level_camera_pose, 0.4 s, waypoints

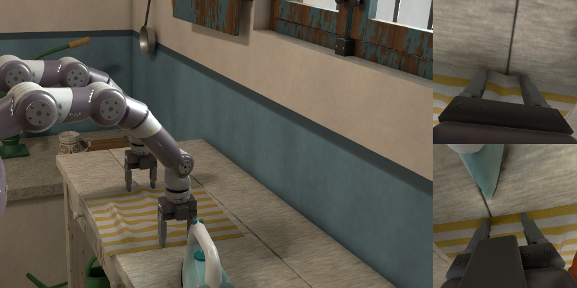R -72 781 1407, 0 100 0, -93 0 -37, 70. L -211 780 1751, -1 100 5, 93 -1 38, 70. Camera 795, 2 34 94, 100 -5 0
R482695602500600500407500463070 L447695688499600505593499538070

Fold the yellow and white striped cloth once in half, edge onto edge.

R482696602500600500407500463060 L447696688499600505593499538060
